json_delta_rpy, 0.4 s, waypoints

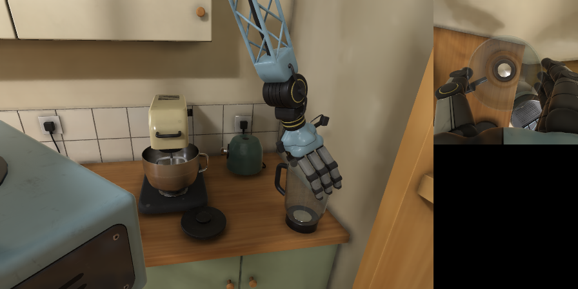R 783 -82 1090, 33 -26 -91, -60 -80 1, 139, tips 0 -83 177, 30 80 179, 0 80 179, -30 80 179. Camera 102 -230 1454, 75 54 -39, 59 -81 1

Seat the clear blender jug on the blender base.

{"arm": {"grip": 0.92, "thumb": {"thumb_x": 0.0, "thumb_y": -3.5, "thumb_z": -0.4}, "index": {"index_x": 0.0, "index_y": -11.2, "index_z": -0.3}, "middle": {"middle_x": 0.0, "middle_y": -1.3, "middle_z": -0.4}, "ring": {"ring_x": 0.0, "ring_y": -17.4, "ring_z": -0.3}}}
